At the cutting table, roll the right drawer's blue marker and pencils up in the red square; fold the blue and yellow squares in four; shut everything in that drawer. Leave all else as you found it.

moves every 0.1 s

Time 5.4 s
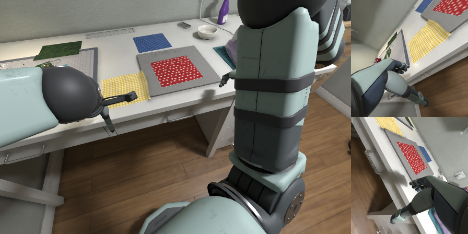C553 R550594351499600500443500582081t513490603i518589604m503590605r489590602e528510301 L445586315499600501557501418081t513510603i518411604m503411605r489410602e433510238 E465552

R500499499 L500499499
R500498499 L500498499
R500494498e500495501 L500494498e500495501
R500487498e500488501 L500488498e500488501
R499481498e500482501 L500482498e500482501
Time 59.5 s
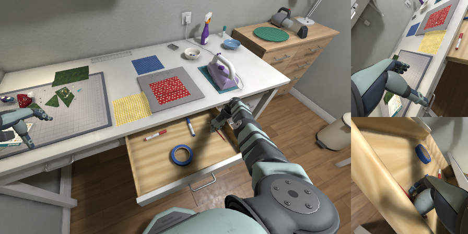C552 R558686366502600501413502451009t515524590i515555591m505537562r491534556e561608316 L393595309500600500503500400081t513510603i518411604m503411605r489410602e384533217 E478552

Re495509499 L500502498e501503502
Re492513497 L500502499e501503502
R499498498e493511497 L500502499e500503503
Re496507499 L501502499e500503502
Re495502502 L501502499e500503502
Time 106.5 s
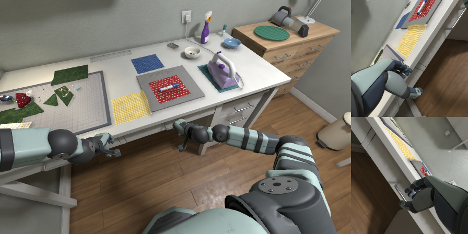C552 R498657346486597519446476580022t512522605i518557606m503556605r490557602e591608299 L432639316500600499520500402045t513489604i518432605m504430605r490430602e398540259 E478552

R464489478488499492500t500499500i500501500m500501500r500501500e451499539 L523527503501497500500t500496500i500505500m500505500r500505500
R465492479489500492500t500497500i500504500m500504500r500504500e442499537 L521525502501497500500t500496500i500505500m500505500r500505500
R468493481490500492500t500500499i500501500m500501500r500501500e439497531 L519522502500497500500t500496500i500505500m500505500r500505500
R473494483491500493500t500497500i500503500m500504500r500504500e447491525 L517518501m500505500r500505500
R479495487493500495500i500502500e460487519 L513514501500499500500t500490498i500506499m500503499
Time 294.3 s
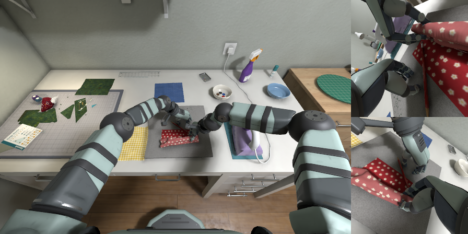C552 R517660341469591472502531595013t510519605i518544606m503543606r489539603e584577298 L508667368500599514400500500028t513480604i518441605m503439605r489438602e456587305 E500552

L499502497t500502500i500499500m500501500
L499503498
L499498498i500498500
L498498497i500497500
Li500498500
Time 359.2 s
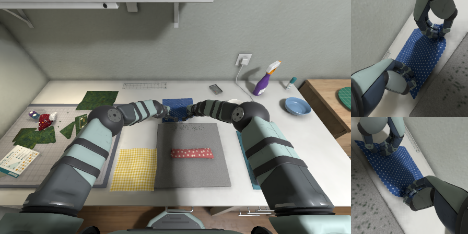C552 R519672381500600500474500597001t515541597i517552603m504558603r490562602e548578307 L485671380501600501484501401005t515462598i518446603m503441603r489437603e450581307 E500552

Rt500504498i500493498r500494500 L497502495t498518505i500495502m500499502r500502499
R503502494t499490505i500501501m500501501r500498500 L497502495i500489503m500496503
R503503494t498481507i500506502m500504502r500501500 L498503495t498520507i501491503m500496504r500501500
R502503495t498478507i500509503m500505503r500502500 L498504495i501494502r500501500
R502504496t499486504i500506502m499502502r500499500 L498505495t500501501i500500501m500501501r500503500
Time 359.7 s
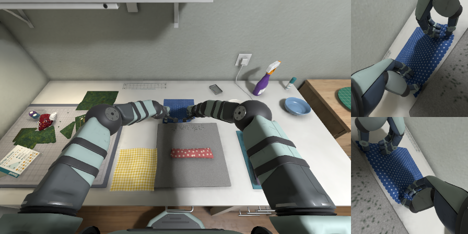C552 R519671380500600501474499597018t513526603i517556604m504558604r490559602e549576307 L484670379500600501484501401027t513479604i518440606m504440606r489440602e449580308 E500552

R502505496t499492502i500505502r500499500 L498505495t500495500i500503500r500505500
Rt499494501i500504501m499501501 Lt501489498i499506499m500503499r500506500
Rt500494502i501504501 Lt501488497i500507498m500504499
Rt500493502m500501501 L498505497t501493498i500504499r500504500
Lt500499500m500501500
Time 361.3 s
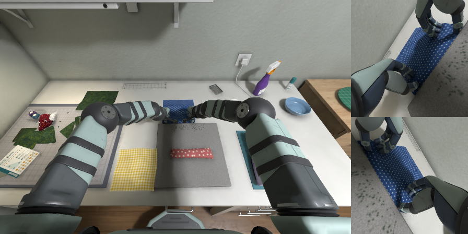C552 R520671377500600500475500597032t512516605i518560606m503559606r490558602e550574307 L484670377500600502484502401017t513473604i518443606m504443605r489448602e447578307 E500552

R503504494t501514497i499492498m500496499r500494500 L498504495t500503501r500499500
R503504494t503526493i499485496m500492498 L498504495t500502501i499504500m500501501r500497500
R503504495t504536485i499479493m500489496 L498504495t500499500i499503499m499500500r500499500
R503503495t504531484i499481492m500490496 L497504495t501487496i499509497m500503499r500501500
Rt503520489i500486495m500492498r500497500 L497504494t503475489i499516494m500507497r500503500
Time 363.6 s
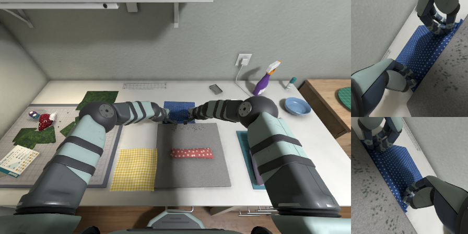C552 R520671375500600499475501597000t513534604i518546605m503547605r490543602e551573307 L484671375500600501484501401004t513467604i518451605m503449605r489454602e446577308 E500552

R497497496497499499500t500492501i500508501m500506501r500510500 L500496498497500501500t500509501i500495501m500497501r500492500
R497494497t500496500i500504500m500502500r500505500 L501493498497500500500t500504500i500497500m500499500r500495500
R498491498497500499500t500495500i500506500m500504500r500506500 L501491499497500500500t500506500i500495500m500497500r500494500
R499490498496500499500t500499500i500501500m500501500r500502500 L500490499496500501500t500502500i500499500m500499500r500499500
R499490499496500499500t500496500i500504500m500504500r500505500 L500490499496500501500t500505500i500496500m500496500r500496500
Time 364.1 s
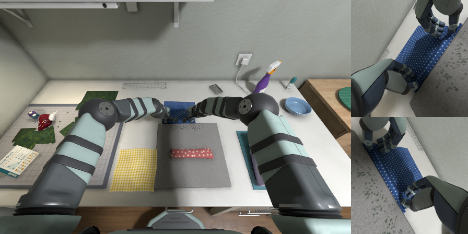C553 R519668374502600494474507596013t513527604i518553605m503552605r490552602e550570306 L484667374499600494484494401016t513475604i518446605m503446605r489446602e447575307 E500552

R500492500496500499500t500498500i500501500m500502500r500502500 L500491499496500501500t500502500i500499500m500499500r500499500
R500493501497500499500t500495500i500504500m500505500r500505500 L500492500496500500500t500505500i500496500m500496500r500495500
R500494500497500499500t500498500i500501500m500502500r500501500 L500493500496500500500t500501500i500499500m500499500r500498500
R500495500496500499500t500495500i500504500m500504500r500504500 L500495500496500501500t500504500i500496500m500495500r500495500
R499496500496500499500t500498500i500502500m500501500r500501500 L500497500496500501500t500501500i500499500m500499500r500499500
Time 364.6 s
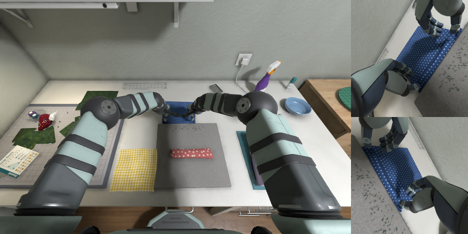C553 R520665374504599487475514596021t513523604i518556605m503556605r490557602e548569306 L484664375498599487484487402023t513479604i518443606m503443605r489442602e450573307 E500552

R500498501496500499500t500495500i500505500m500505500r500505500 L500498501496500501500t500505500i500495500m500496500r500496500
R500498502496500499500t500499500i500501500m500502500r500501500 L499498502496500501500t500501500i500499500m500499500r500499500
R500498502496500499500t500496500i500504500m500505500r500504500 L499498502496500501500t500504500i500496500m500496500r500496500
R500500502497500499500t500498500i500501500m500501500r500501500 L499499502496500501500t500501500i500499500m500499500r500499500
R500502502498500499500t500495500i500505500m500504500r500505500 L500502501t500505500i500496500m500496500r500496500
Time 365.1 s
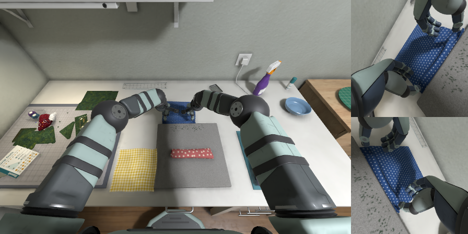C553 R519665376506598480475521594030t512518604i518561605m503561605r489561602e544572306 L484663376496598479484479404031t512483604i518438606m503438605r489438602e456576306 E500552

R500505500498500500500t500498500i500501500m500501500r500502500 L500505500499500500500t500502500i500499500m500499500r500499500
R500506500t500496500i500504500m500504500r500505500 L500507500499500500500t500505500i500496500m500496500r500496500
R500505499t500493500i500506500m500506500r500506500 L500506499t500507500i500494500m500493500r500494500
R500503499t500490500i500510500m500510500r500509500 Lt500510500i500490500m500490500r500491500
Rt500489500i500511500m500511500r500510500 L499499498500500500500t500510500i500490500m500490500r500490500
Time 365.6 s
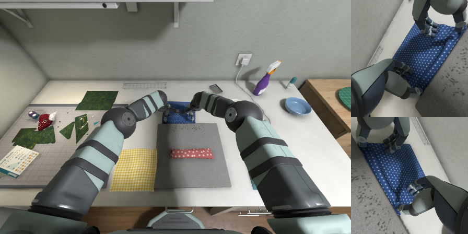C553 R519667377506597478475523594042t512512604i518566605m503567605r489567603e543577306 L484666377496597477484477404043t512489604i518433606m503433605r489432602e459581305 E500552

hold
L499499497
hold
hold
R501499497 L498499496
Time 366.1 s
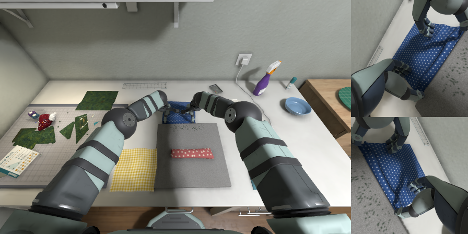C553 R519668377506597478475523594060t512503604i518576605m503576605r489576603e543577306 L484666377496597477484477404060t512497604i518425606m503425605r489424602e459582305 E500552

hold
hold
R500499498
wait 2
R501499496500501499500 L499499494
R501498492501503500500 L499499490501501500500
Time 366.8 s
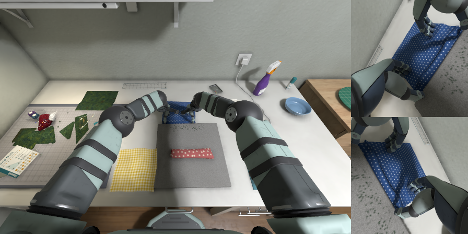C553 R520668376506597478476523594060t512503604i518576605m503576605r489576603e543576306 L484666376496597477484477404060t512497604i518425606m503425605r489424602e458580305 E500552

R500497491501504500500 L499499489502502499500
R500497492501504500500 L499499490502503499500
R500500493501503500500 L499501493
R501504495501502500500 L500504496
R501505496 L500505497
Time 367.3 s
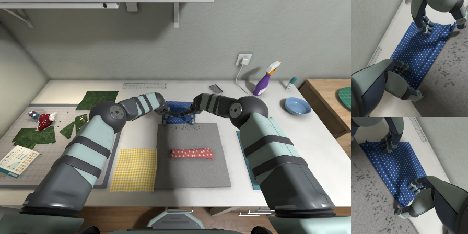C552 R520669373505598479481521596060t512503604i518576605m503576605r489576603e545572306 L484668373496598479481479404060t512497604i518425606m503425605r489424602e453577306 E500552

R501503497500501500500
hold
hold
hold
R500498499
L500499499
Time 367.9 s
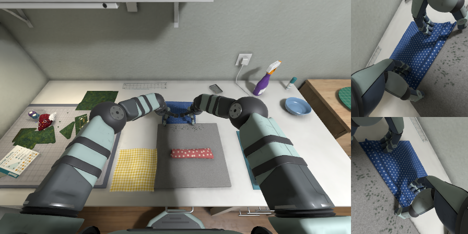C552 R520669373504598479482521596060t512503604i518576605m503576605r489576603e545573306 L484668373496598479481479404060t512497604i518425606m503425605r489424602e453577306 E500552

hold
L500499499
hold
L500499498
hold
R500500498
R500501498 L500501498
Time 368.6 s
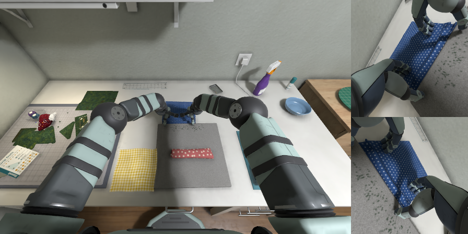C553 R520669373504598479482521596060t512503604i518576605m503576605r489576603e545573306 L484668373496598479481479404060t512497604i518425606m503425605r489424602e453578306 E500552

R500502498 L500502498
R500502498
L499501498
hold
L499501498500500500500
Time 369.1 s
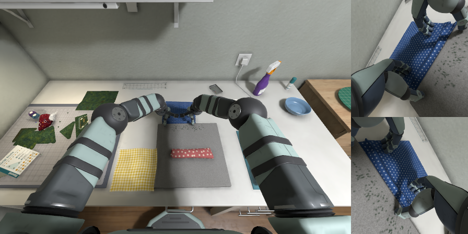C552 R520669374504598480482521596060t512503604i518575605m503576605r489576603e544574307 L484669374496598480481479404059t512497604i518425606m503425605r489424602e454579307 E500552

R500502496 L499501495
R500502493m501500500 L499501493i500499499m501499500
R500501491 L499501491
R500501490 L499501490
R500501490 L500500490
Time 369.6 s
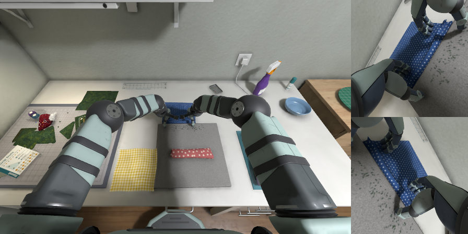C552 R520669371504598480482520596061t512503604i518576605m504576605r489576603e546571306 L484669371496598480481480404060t512497604i518424605m504424605r489424602e451576307 E500552

R500501490 L500500491i500500501
R500501490i500499500 L499501491m500500501
R500501490 L499501491
R500501490m499500500 L499501490i500501500
R500501491i500499500 L499501491
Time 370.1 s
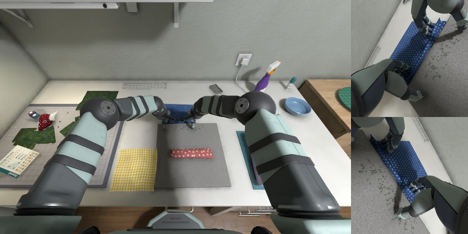C552 R520669367504598480482521596060t512503604i518576605m504576605r489576603e547568306 L484669367496598480481480404061t512497604i518424605m504424605r489424602e449574307 E500552

R500501491 L499501491i500501500m499501501
R500501492 L499501492
Lm499501500
Lm500501500
hold
hold
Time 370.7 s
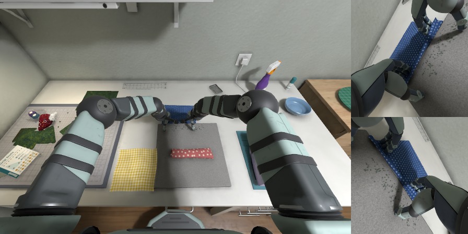C552 R520669365504598480482521596060t512503604i518575605m503576605r489576603e548567306 L484669365496598480481480404060t512497604i518425606m503425605r489424602e447572307 E500552

R500501498498500500500t500503500i500497500m500498500r500499500 L500500498498500500500t500497500i500501500m500502500r501502500
R499501498497500500500t500505500m500499500r500495500 L501500498497500500500m500501500r501505500
R499501498497499500500t501510500i500494500m500497500r500494500 L501500499497500500500t501491500i500504500m500503500r500506500
R499501498497499501500t500503500i500497500r500499500 L500500499497500500500t500498500i500502500r500502500
R500501498497500501500t500503500i500496500m500495500r500498500 L500501499497500500500t500496500i500504500m500505500r500503500
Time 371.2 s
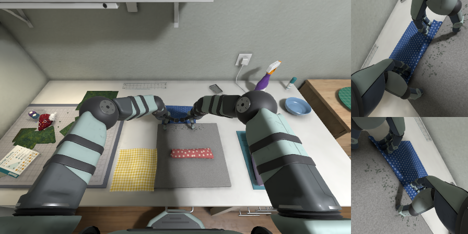C552 R519669365504597476481524595049t513510604i518571605m503573605r489572603e547568306 L485668365496597476481476405051t513492604i518427605m503428605r490429602e449573307 E500552

R500501499497500501500t500502500i500496500m500495500r500496500 L500500499497500500500t500496500i500505500m500505500r500504500
R499501499496500500500t500504500i500495500m500495500 L500500499496500499500m500505500r500505500
R499501500496500500500t500504500i500495500m500495500r500495500 L500500501496500499500t500495500i500505500m500505500r500505500
R499501500496500501500t500504500i500495500m500496500r500495500 L500500501496500500500t500496500i500505500m500505500r500504500
R500500500496500501500t500504500i500495500m500496500r500495500 L500500501497500500500t500496500i500505500m500505500r500505500
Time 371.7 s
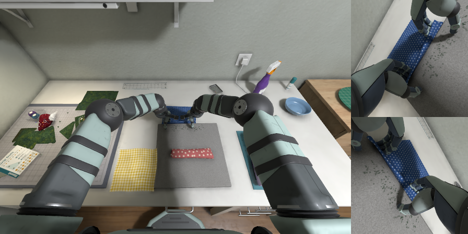C552 R519669366502595470481530594038t513514604i517564605m503565605r489565603e547570306 L485669366497595470481470407038t513486604i518435605m503435605r490435602e451575307 E500552

R500500500497500500500t500504500i500496500m500496500r500495500 L500500501498500500500t500496500i500505500m500505500r500504500
R500500500t500504500i500496500m500496500r500495500 L501500500t500496500i500505500m500505500r500505500
R500500500t500504500i500496500m500496500 L500499500t500496500i500505500m500504500r500504500
R499499500t500504500i500496500m500496500r500496500 L500498500t500496500i500505500m500505500r500505500
R499498500t500504500i500496500m500496500r500496500 L500498500t500496500i500505500
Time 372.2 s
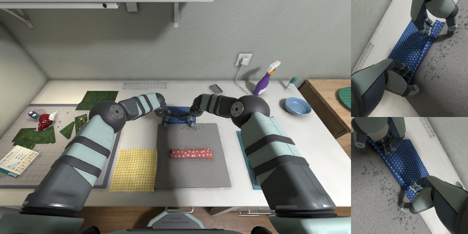C553 R519670367503595468481532593027t513519604i517558605m503559605r489558603e545572306 L485669367497595469481469407026t513480604i518441606m503442605r490442602e453576306 E500552

R500498500t500504500i500496500m500496500r500495500 L500498500t500496500i500506500m500505500r500504500
R500498501t500504500i500496500m500496500 L500498500t500496500i500506500r500504500
Rt500504500i500496500m500496500r500496500 L501498500t500496500i500507500m500504500r500505500
R499498500t500504500i500496500m500496500r500496500 L501498500t500496500i500506499m500504500
R500498500t500504500i500496500m500496500r500495500 L500498500t500496500i500507499m500505500r500504500
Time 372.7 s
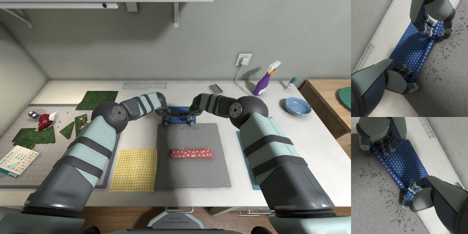C553 R518669368503595468481531593015t513525604i517552605m503553605r490552603e545572306 L485668368497595469481469407015t513475605i518446606m503448605r490448602e454577306 E500552

R500498500t500504500i500496500m500496500 L500498500t499495500m500504500r500504500
R500498500t500504500i500496500m500496500r500495499 L500498500t499495500i500507499m500504500r500505500
R500498501t500504500i500496500m500496500r500494499 Lt500495500i500507500m500505500r500505500
Rt499504500i500496500m500496500r500494500 L500499499t500495500i500507500m500505500r500506500
Rt499505500i500495500m500496500r500495500 L500499499t500495500i500508499m500505500r500506500
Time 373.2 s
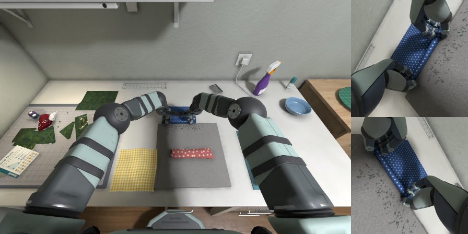C553 R518669369503595468481531593004t513531605i517547605m503548605r489544602e544573306 L486668369497595469481469407002t513468605i518452607m503455606r490455603e455578306 E500552

R499499499t500505500i500495500m500496500r500495500 Lt500495500i500509498m500506500r500506500
Rt500505500i500495500m500496501r500495500 Lt500495500i500509498m500506500r500506500
R500499498t500505500i500494499m500496500r500496500 Lt500494500
Rt500506499i500494498m500495500 Lt500493499i499504499
Rt500508499i500494498m500494500 Lt501489497i499506498m501505498
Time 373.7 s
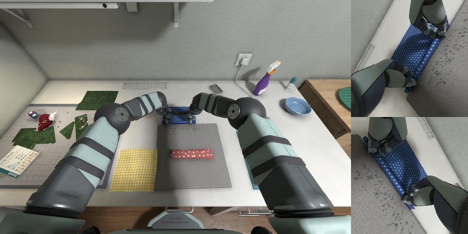C553 R518669369503595469481531593000t512533606i518544606m503542606r489539602e544573306 L486668369497595469481469407000t512467606i518457606m503459607r490462603e456578306 E500552

Rt501509497m500498499 Lt502481493i498511495m501507496
Rt501516494i499490496m501497497 Lt502476491i498514494m501509495
Rt502524491i498485494m501494496 Lt502476491
hold
hold
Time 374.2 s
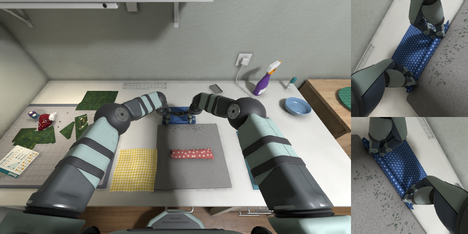C552 R518669369503595469481531593000t512535606i518543606m503541605r489538602e544573306 L486668369497595469481469407000t512465606i517456606m502460606r490462603e456578306 E500552

hold
R501496498501500501500 L499496498501500499500
R501492498501500502500 L499493498501500498500
R501489498502500503500 L498489498502500497500
R501487498503501504500 L498487497502500496500
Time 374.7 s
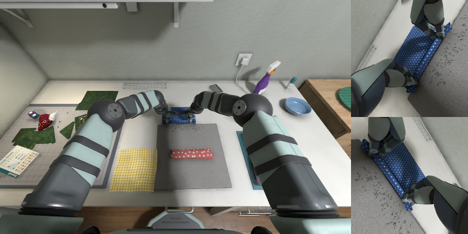C553 R518666369499596471480529594000t512535606i518544606m503541605r489538602e546570306 L486665369501596470479471406000t512465606i517456606m502460606r490462603e452575306 E500552

R501485497503501504500 L498486497503500496500
R501486496504500503500 L498486497504500496500
R501487494505500502500 L498487494505500497500
R500487492506501501500 L499487491506499499500
R501489489506501501500 L499489488506499500500
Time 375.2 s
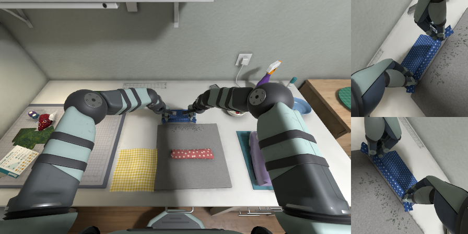C553 R518659367495598479480519596000t512535606i518543606m503541605r489538602e552561305 L486658367505598479479480404000t512465606i517456606m502460606r490462603e443567307 E500552

R501491487505500501500 L499491487505499500500
R501493488504500500500 L499493489504500500500
R500495491503500500500 L500495491503500500500
L499497494
R501499498
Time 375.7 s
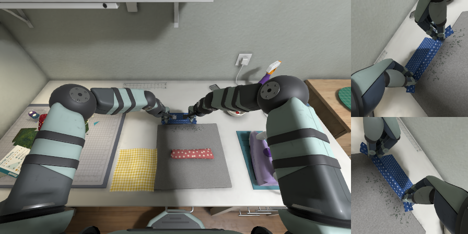C552 R518656363494599485480514597000t512535606i518543606m503541605r489538602e556556304 L486656363506599484479486403000t512465606i517456606m502460606r490462603e438562306 E500552

hold
hold
L500499499501500500500
hold
R500498499 L499498500
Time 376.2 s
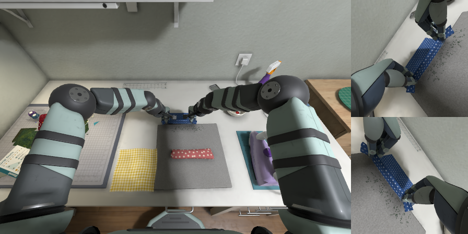C552 R518656363494599484480514597000t512535606i518543606m503541605r489538602e556555304 L486656363506599485479486403000t512465606i517456606m502460606r490462603e438562306 E500552

R500493502501501500500 L499494502
R500488504 L500488504
R500483505501500500500 L500482505501500499500
R500479505502500500500 L500479504502500499500e497494499
R500476504502500500500 L500477503
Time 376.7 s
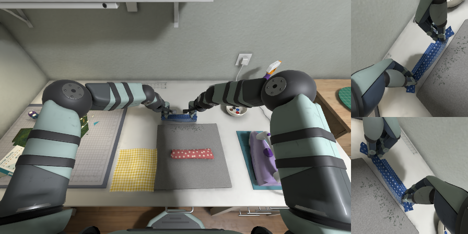C553 R518649366494599487481512597000t512535606i518543606m503541605r489538602e556552303 L486648366506599487479488403000t512465606i517456606m502460606r490462603e437559305 E500552

R499474502502500500500 L499475502502500500500
R499473500502500501500 L499473501
R498472497 L498472498502499500500
R497470494501500500500 L497470494
R495469491502500500500 L495470491501500500500
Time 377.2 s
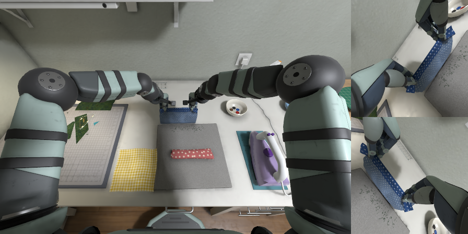C553 R517634365493599490480509598000t512535606i518543606m503541605r489538602e557542299 L485633366507599489480491402000t512465606i517456606m502460606r490462603e434550303 E500552

R494473489 L494473489501500499500
R494479488501500500500e504488493 L494478488502500499500
R494487487502500500500 L494486487502500500500
R494493485502500501500 L493493485502500500500
R493496480502500501500 L492497480502500500500
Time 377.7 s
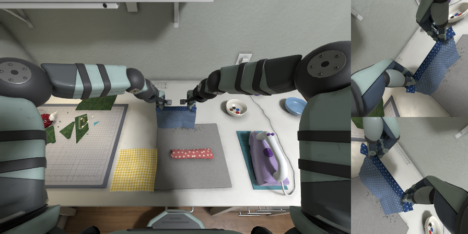C552 R514626359492599493480506598000t512535606i518543606m503541605r489538602e559534295 L481625359508599493480495402000t512465606i517456606m502460606r490462603e428542298 E500552

R491498476502500500500 L491498476502500499500e482497493
R491498473502501500500 L491498472502500499500e480497492
R491498471502501501500 L491498471502500500500e484496492
R493498469502500501500 L492499470502499500500
R495499470502500500500 L495500471
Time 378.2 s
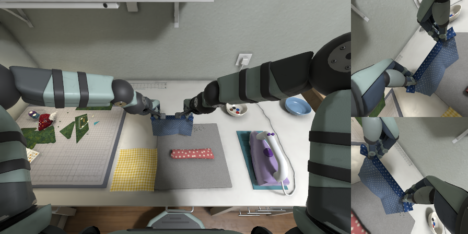C552 R510625346492600496481502598000t512535606i518543606m503541605r489538602e559528291 L478625347508600497480498402000t512465606i517456606m502460606r490462603e419539294 E500552

R497500475502500500500 L497500474501500500500
R499501479 L499500478501500500500
R500503483 L500502483
R500503488 L500503489
L500502494
